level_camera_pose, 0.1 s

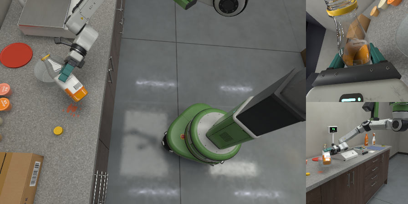R -324 749 399, -43 21 -88, -47 78 42, 68. Camera 1829, 8 92 37, 100 -9 0
R419687350457521412453578542068

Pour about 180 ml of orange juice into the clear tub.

R419689349459518411460585535063
